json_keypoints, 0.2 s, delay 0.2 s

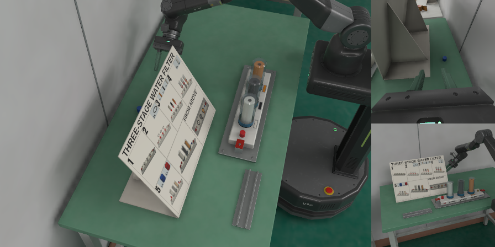R 730 280 126, 0 80 -60, 100 0 1, 43. Base. Camera 304 1333 1248, 19 -58 -79, -96 -29 -1
{"arm": {"points": [729.5, 183.8, 198.0, 698.4, 279.5, 125.5, 761.3, 279.9, 126.2]}, "base": [0.0, 0.0, 0.000]}

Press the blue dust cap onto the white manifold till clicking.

{"arm": {"points": [784.6, 261.2, 140.6, 754.1, 358.4, 69.9, 817.0, 358.0, 70.2]}, "base": [0.1, 0.0, 0.000]}
